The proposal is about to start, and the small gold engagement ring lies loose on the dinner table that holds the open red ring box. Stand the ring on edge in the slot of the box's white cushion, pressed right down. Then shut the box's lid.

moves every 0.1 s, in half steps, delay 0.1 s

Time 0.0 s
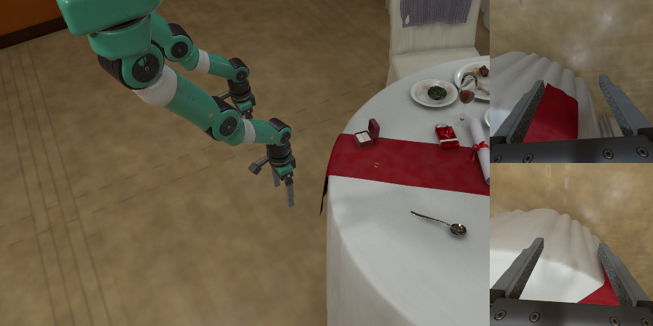C545 R490821532500600500460500592080e456716504 L462821606500600500460500592080e424715588

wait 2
R503502507504502498500
R508502514509506496500
R515504525517510491500
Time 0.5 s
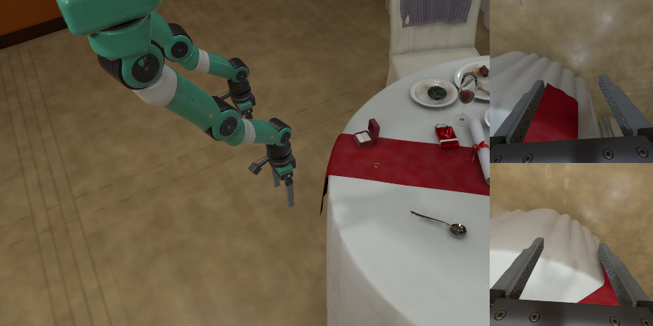C545 R490821532500600500461500592080e456716504 L462821606500600500460500592080e424715588

R525502536524514487500
R533500546529518482500
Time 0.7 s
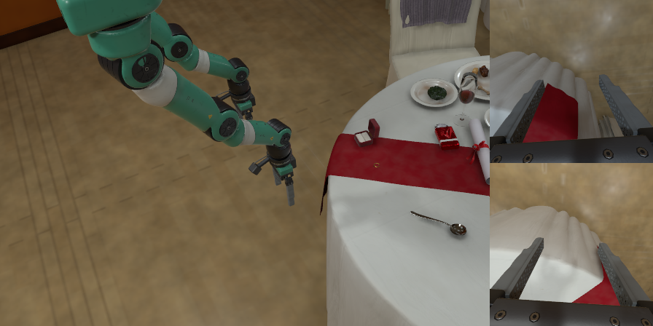C545 R491821534502600504463497593080e456717504 L462821606500600500460500592080e424715588

R544492554537524478500
R553484559543528474500
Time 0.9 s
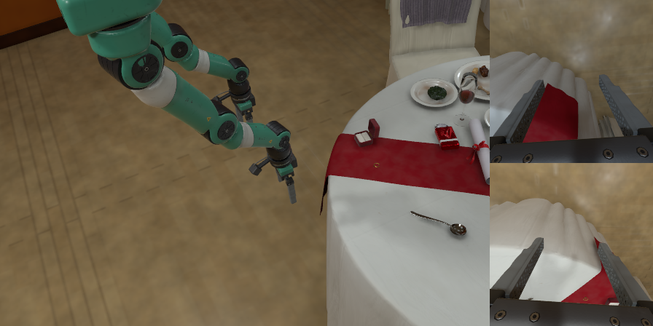C545 R494821539509599514469489594080e454718502 L462821606500600500460500592080e424715588

R563472558551534470500
R575456554555540466500
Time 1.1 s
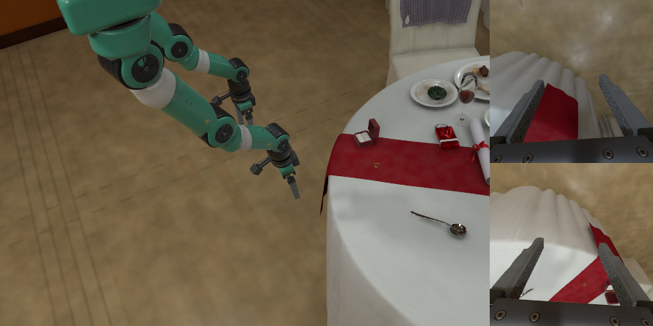C545 R497820543515596523474482595080e453719501 L462821606500600500460500592080e424715588

R586438544560546461500
R593416527564552459500
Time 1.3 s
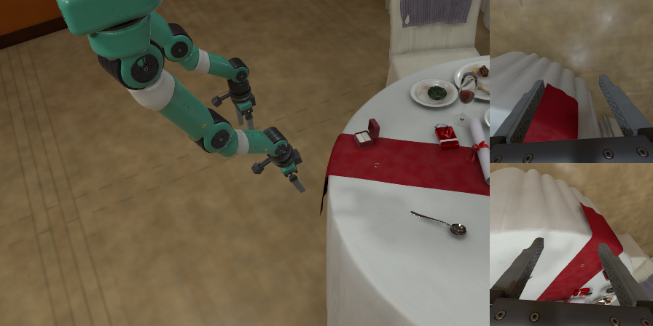C545 R503817547527590535482469593080e451721498 L462821606500600500460500592080e424715588

R598396503568558457500
R601376472570564453500
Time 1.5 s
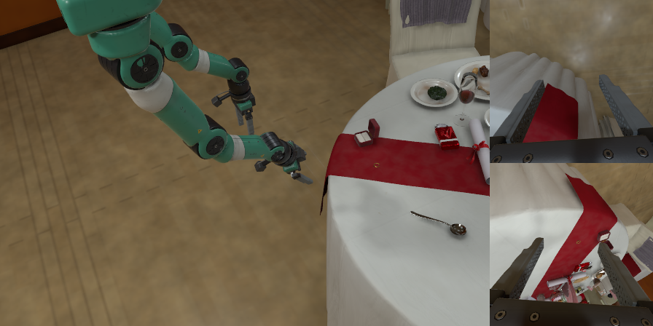C545 R513809551547575547493450586080e446724493 L462821606500600500460500592080e424715588

R598360437572570450500
R588348399571576447500
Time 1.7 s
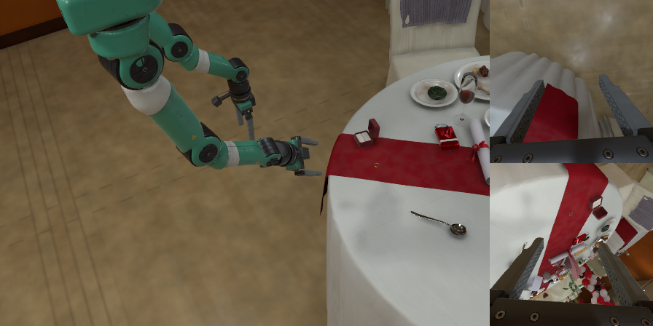C545 R522799549565557550501434575080e441725489 L462821606500600500460500592080e424715588

R586330348577588446500
R595314286582604449500
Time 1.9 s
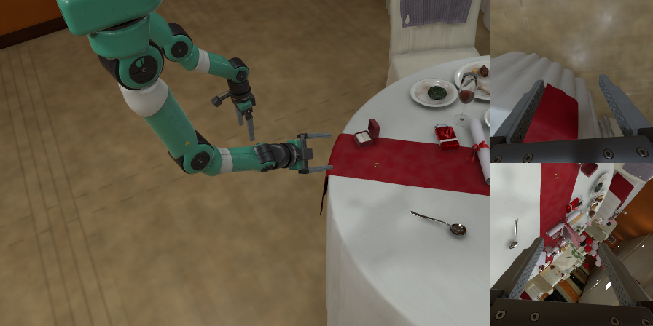C545 R528789543578542546504422563080e439726487 L462821606500600500460500592080e424715588

R601312232589614455500
R588328196592616462500
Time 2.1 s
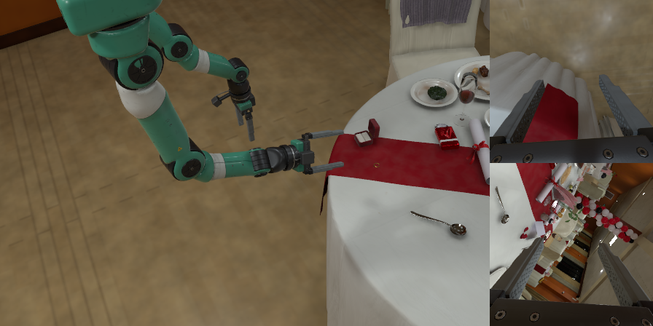C545 R538770522596515523506407535080e433727482 L462821606500600500460500592080e424715588

R554356183593614465500
R511388185592610466500
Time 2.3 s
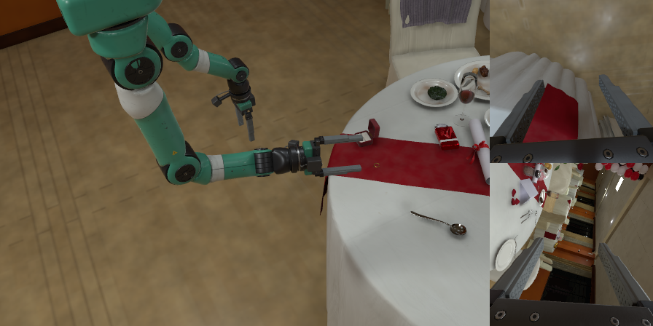C545 R544758503600505500505401513080e433727482 L462821606500600500460500592080e424715588

R471418201592604466500
R438446228589596467500
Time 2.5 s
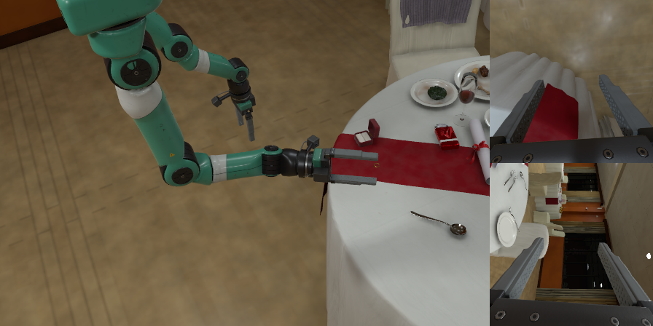C545 R547748476595500469496401486080e433727480 L462821606500600500460500592080e424715588

R416470262588588466500
R406488298585580467500
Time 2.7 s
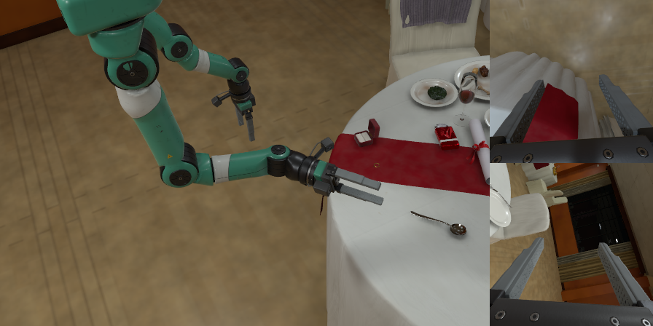C545 R542742447579506439475412459080e433727479 L462821606500600500460500592080e424715588

R403500335582570467500
R410506370577560469500
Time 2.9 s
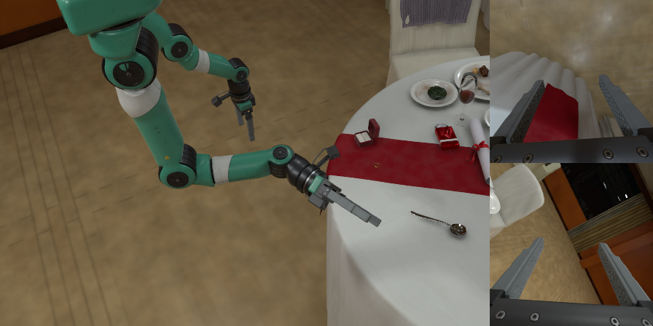C545 R536741433568513428461423449080e433727478 L462821606500600500460500592080e424715588

R418510403571548470500
R431508429566540472500
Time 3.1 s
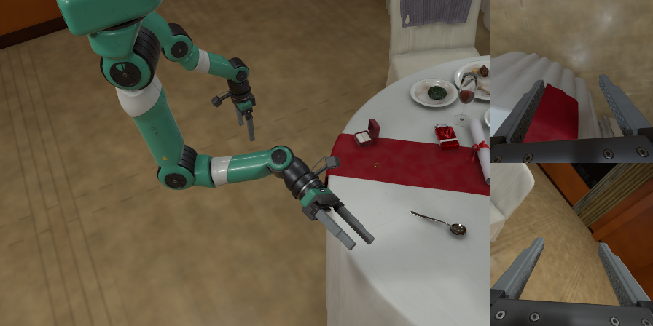C545 R528741421556526421445440442080e433727478 L462821606500600500460500592080e424715588

R442504449559532472500
R453500465551524472500
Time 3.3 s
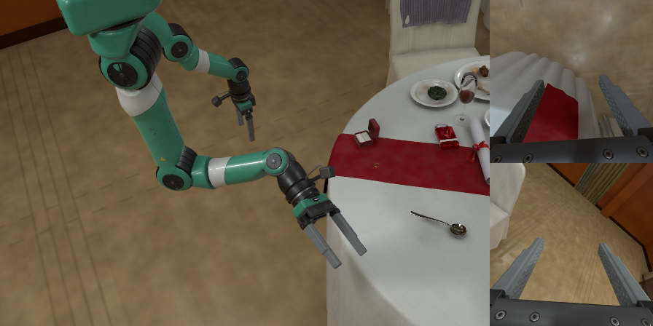C545 R521742414548537421433458439080e433727477 L462821606500600500460500592080e424715588

R465498477543518474500
R473496486536514479500
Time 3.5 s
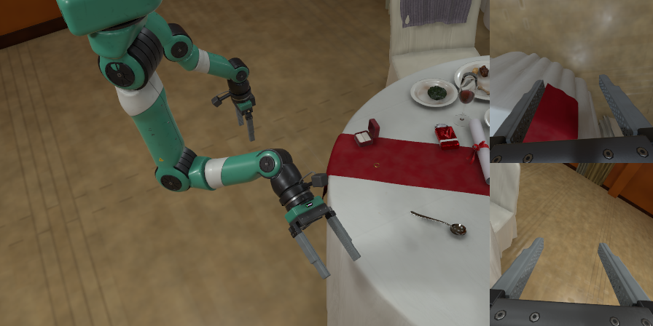C545 R517743411546546424425474439080e433727476 L462821606500600500460500592080e424715588

R481492493529510482500
R486492496524506487500
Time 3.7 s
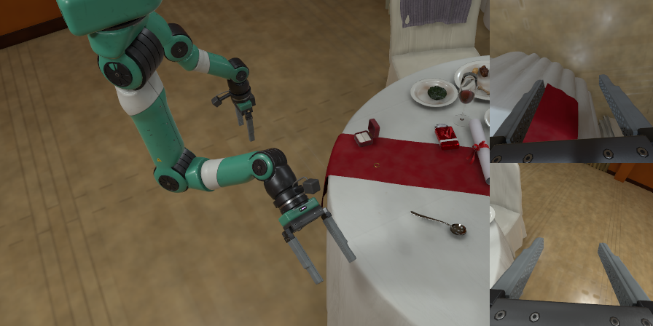C545 R514742409546552428421486440080e433727476 L462821606500600500460500592080e424715588

R489492498518504490500
R494494499511502493500
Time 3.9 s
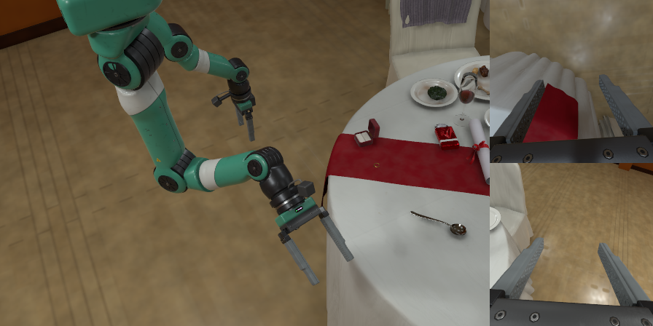C545 R513742409547555431419494441080e433727475 L462821606500600500460500592080e424715588

hold
hold
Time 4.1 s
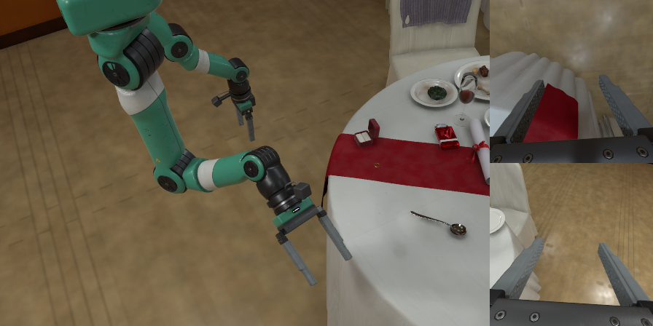C545 R512741409547557433419499442080e433727475 L462821606500600500460500592080e424715588

hold
B500500501
B500499505
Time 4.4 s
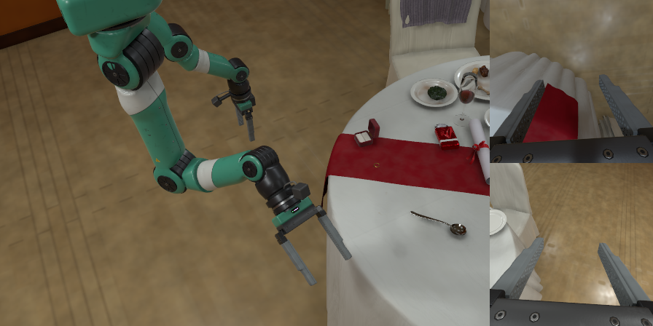C545 R512741409548557433419500442080e433727475 L462821606500600500460500592080e424715588

B500498512
B500497520
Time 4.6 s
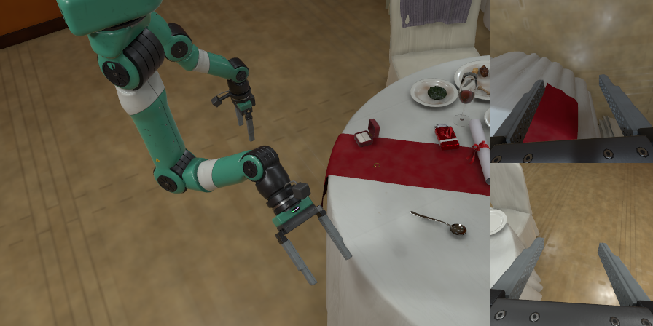C545 R513741409548557434419500441080e433727475 L462821606500600500459500591080e423715588

B500495529
B500494537
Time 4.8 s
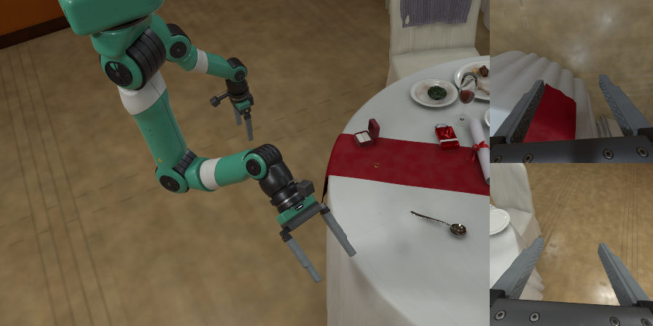C545 R517741412550557435421500439080e435727475 L460821607500600500457500590080e421715588

B499493544
B499492551
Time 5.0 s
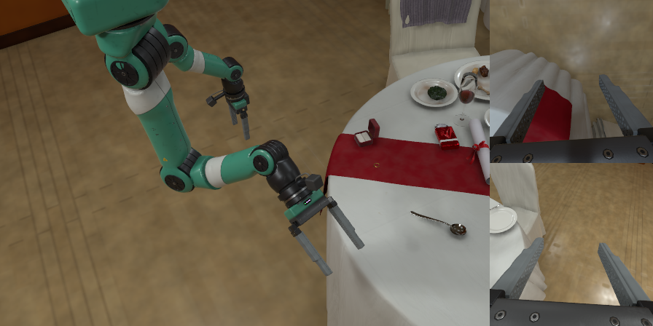C545 R522741416553557437423500436080e437727476 L457821608500600500453500588080e420715587

B500491558
B500489565
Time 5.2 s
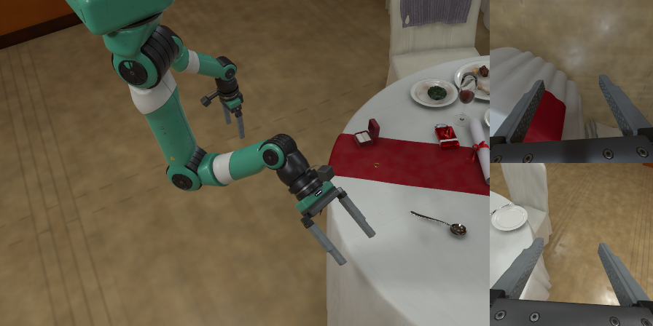C545 R531741424558557442429500429080e443727477 L449821611500600500446500584080e414715586

B500489570
B500488575
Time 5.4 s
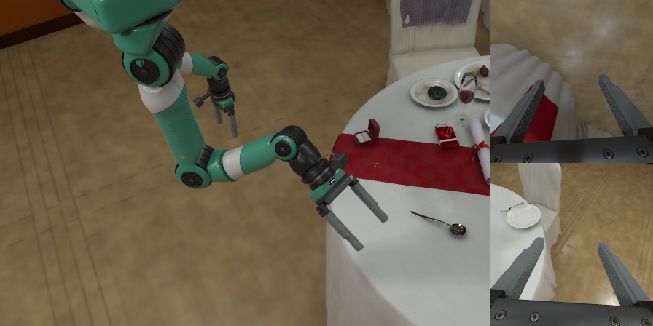C545 R538741432562557446434500425080e446727478 L444821612500600500440500580080e411715586

B500487579
B500486583
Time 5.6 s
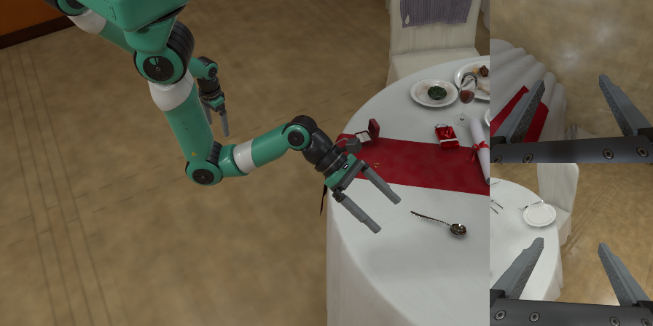C545 R548741443567557453442500418080e451727480 L436821613500600500432500573080e406715584

B500486586
B500486589
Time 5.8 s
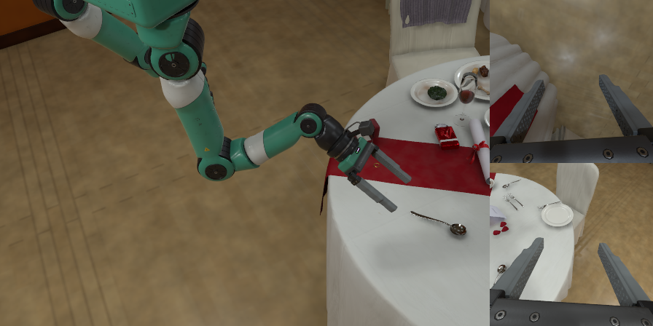C545 R559741461573557463455500411080e460727485 L424821613500600500422500563080e397715579

B500486591
B500485592
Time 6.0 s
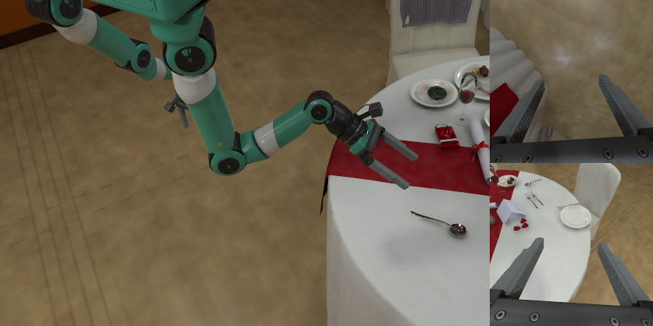C545 R565741474576557470463500407080e463727487 L417821613500600500417500555080e394715577

B500485591
B500485590
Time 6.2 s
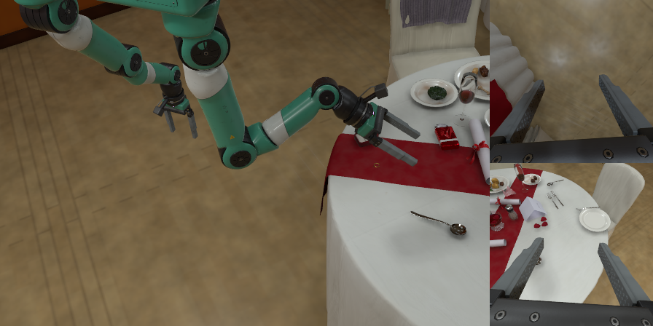C545 R571741492579557480475500403080e468727492 L406821611500600500410500544080e389715572

B500486589
B500486587
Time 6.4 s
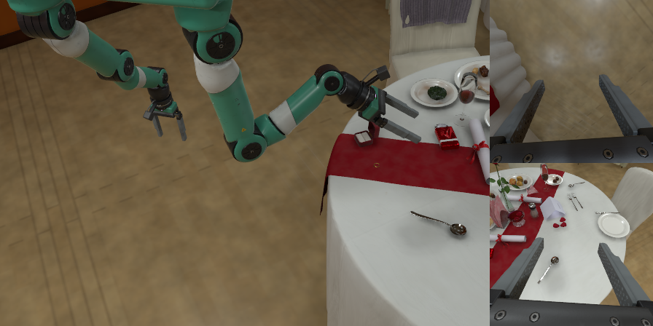C545 R576741515582557492491500400080e475727500 L394821606500600500405500530080e382715564

B500487584
B500487580
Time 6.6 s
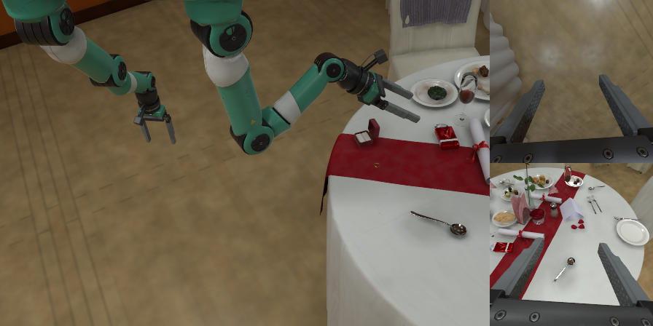C545 R577741529582557500500500400080e477727503 L387821603500600500402500521080e380715561

B500488576
B500489571
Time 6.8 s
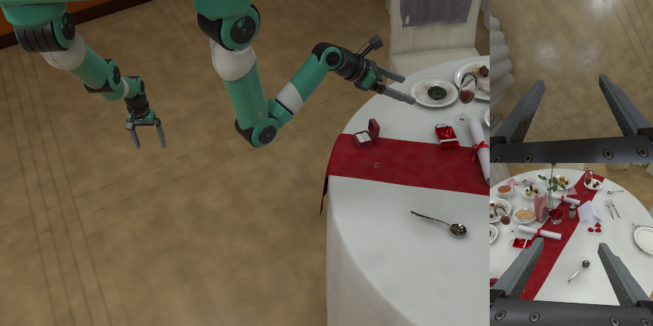C545 R576741546581557509511500401080e480727508 L379821598500600500400500510080e377715556

B500490566
B500490560
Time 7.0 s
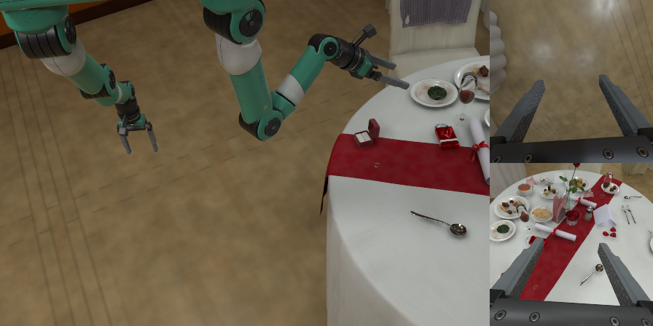C545 R574741561580557517521500402080e482727514 L373821593500600500400500499080e375715550

B500491553
B499492545
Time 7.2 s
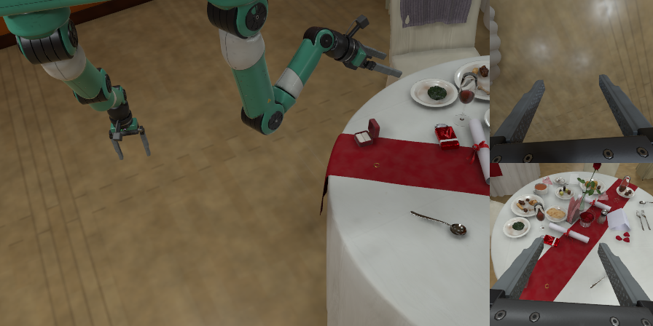C545 R570741576578557526531500405080e484727521 L367821587500600500401500489080e373715544

B499494538
B500495530
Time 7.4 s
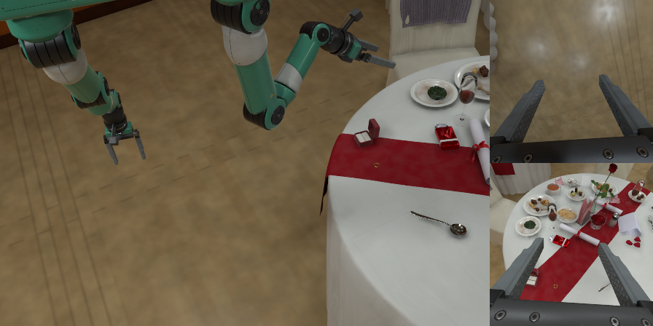C545 R568741583577557529536500407080e484727522 L364821584500600500401500484080e372715542

B500497523
B500498514
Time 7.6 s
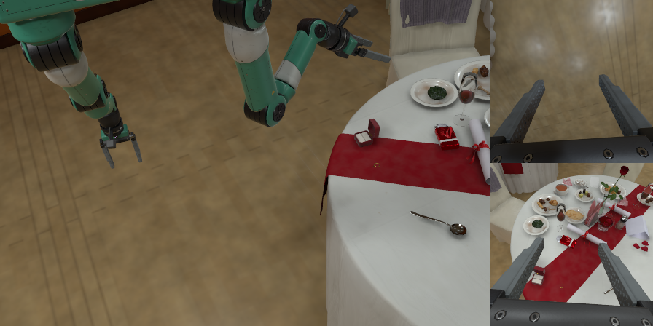C545 R565741589575557533540500408080e484727525 L362821581500600500402500480080e372715540

hold
hold
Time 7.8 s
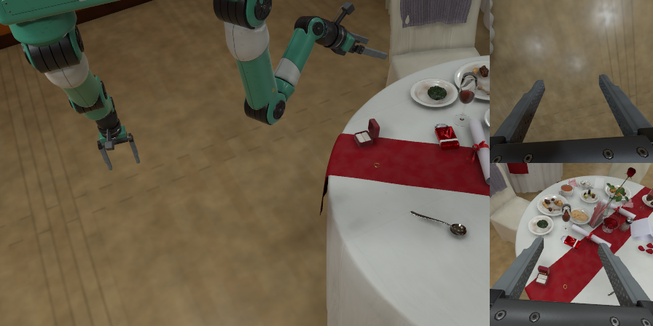C545 R564741592574557535542500409080e484727526 L361821579500600500403500477080e372715538

hold
hold
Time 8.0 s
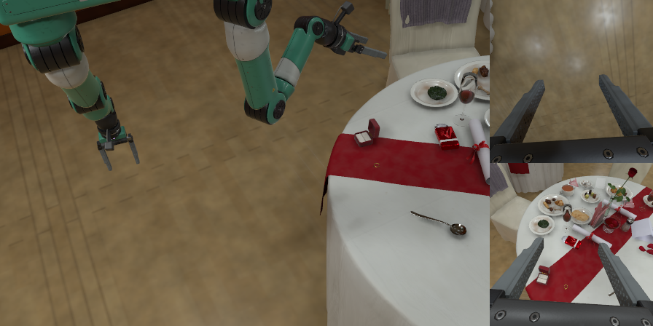C545 R564741592574557535543500410080e484727526 L361821579500600500403500477080e372715538

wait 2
R500504500 L500504500e500504500
R500510500 L500510500e500510500
R500518500e500518500 L500518500e500518500
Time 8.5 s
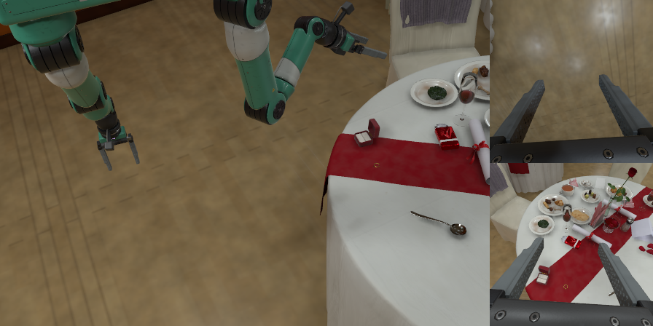C545 R564741592574557535543500410080e484727526 L361821579500600500403500477080e372715538

R500526500e500526500 L500526500e500526500
R500532500e500534500 L500534500e500534500
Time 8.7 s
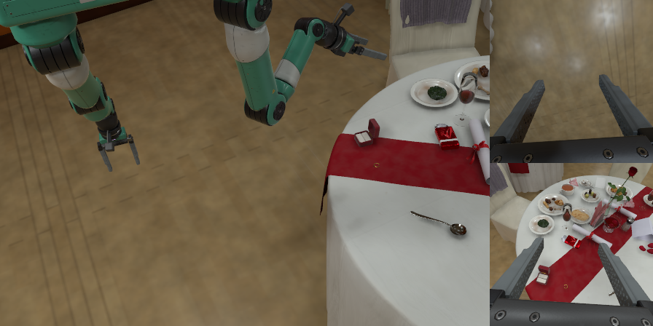C545 R564743592574557535543500410080e484730526 L361823579500600500403500477080e372717538

R500542500e500542500 L500542500e500542500
R500548500e500548500 L499550502e499544506
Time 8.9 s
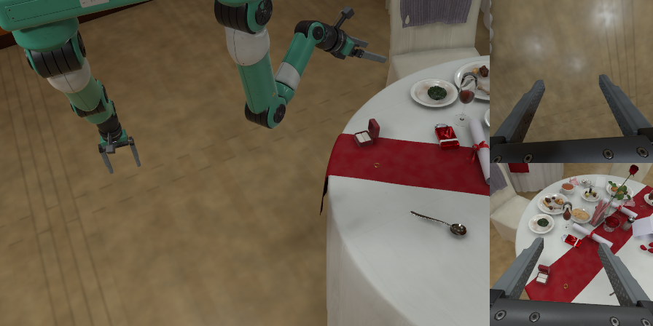C545 R564745592574557535543500410080e484731526 L361825579500600500403500477080e372719538

R500556500e498552499 L499556502e496540519
R500562500e498554496 L499564502e491528534
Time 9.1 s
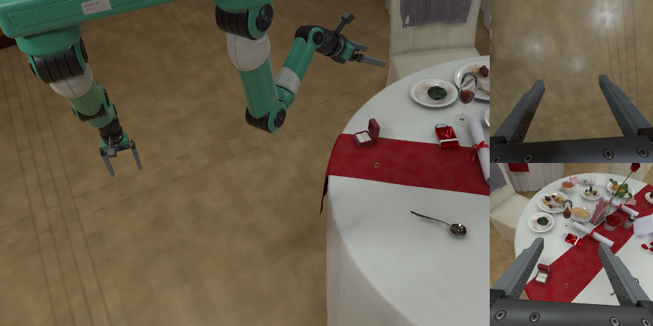C545 R564750592574557535543500410080e484738526 L361830579500600500403500477080e372724539

R500564500e498556496 L499564502e493534528
R500564500e499556497 L500564500e495544516
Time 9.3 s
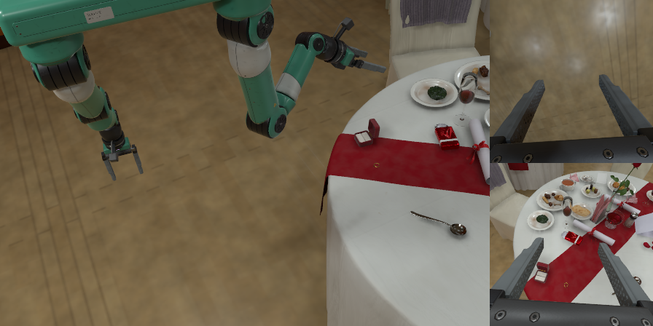C545 R564754592574557535543500410080e484740526 L361834579500600500403500477080e371726541

R500558500e500556500 L500560500e499556502
R500558500e500556500 L501558503e500556500
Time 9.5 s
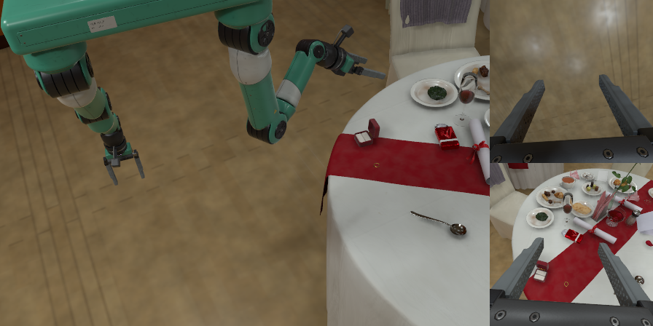C545 R564760592574557535543500410080e484745526 L361839579500600501403500477080e371729543

R500558500e500556500 L501560503e500558500
R500558500e500556500 L501560503e500556500
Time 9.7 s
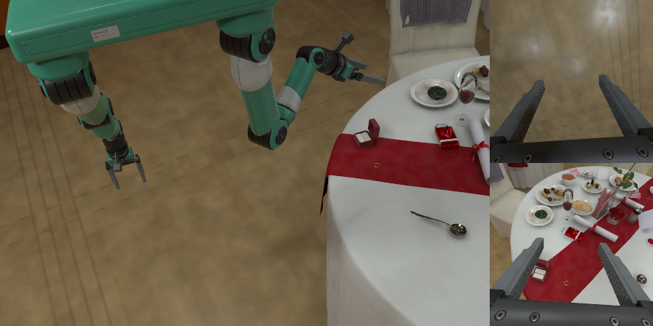C545 R564766592574557535543500410080e484752526 L361846579500600501403500477080e371737543

R500558500e500556500 L500560500e501558498
R500558500e500556500 L500558500e501558498
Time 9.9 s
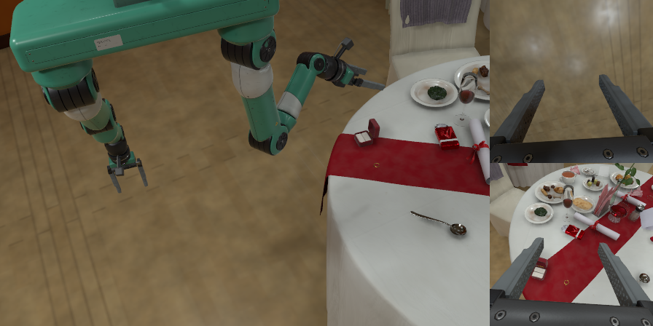C545 R564770592574557535543500410080e484755525 L361849579500600501403500477080e371739543

R500558500e500556500 L499558502e501558498
R500558500e500556500 L499560502e500558500
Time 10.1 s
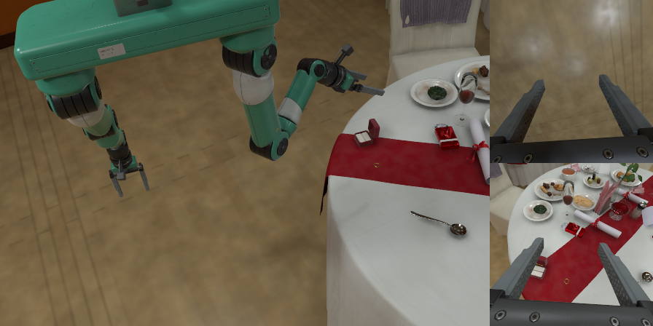C545 R564775592574557535543500410080e484760526 L361854579500600501403500477080e371744543

R500558500e500556500 L499560502e500556500
R500558500e500556500 L499562502e500556500
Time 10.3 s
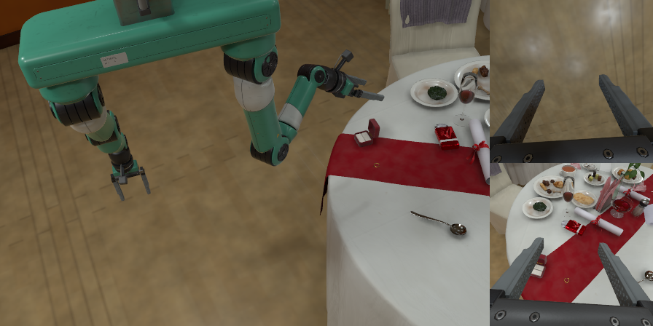C545 R564780592574557535543500410080e484765525 L361859579500600501403500477080e371749543

R500560500e500556500 L499562502e500558500
R500558500e500556500 L500558500e501558498
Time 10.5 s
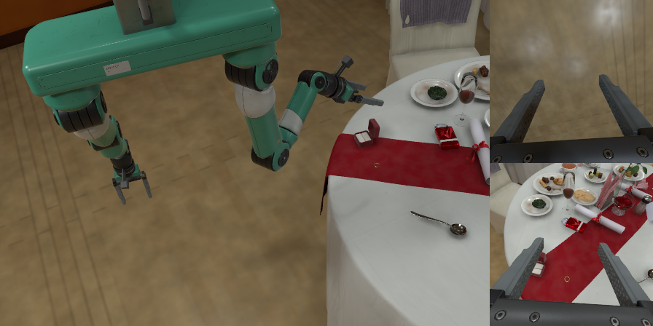C545 R564785592574557535543500410080e484770526 L361864579500600501403500477080e371754543

R500558500e500556500 L500558500e501558498
R500558500e500556500 L499560502e501558498
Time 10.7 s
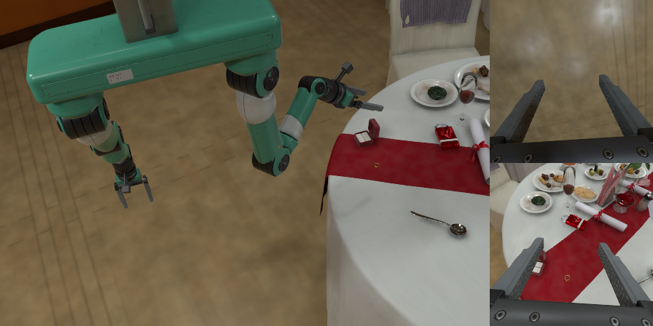C545 R564791592574557535543500410080e484777525 L361871579500600501403500477080e371762543

R500558500e500556500 L499562502e500558500
R500560500e500556500 L499562502e500556500
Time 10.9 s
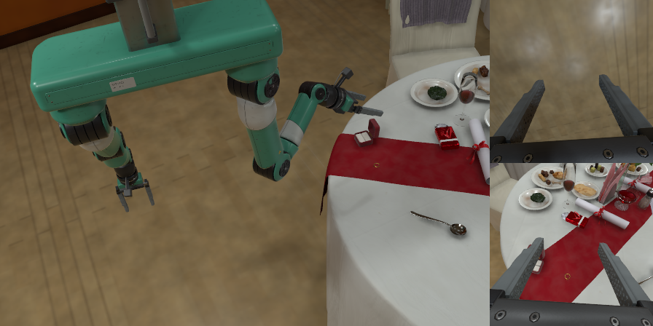C545 R564796592574557535543500410080e484782525 L361876579500600501403500477080e371767543

R500558500e500556500 L500560500e500556500
R500558500e500556500 L501560503e500558500
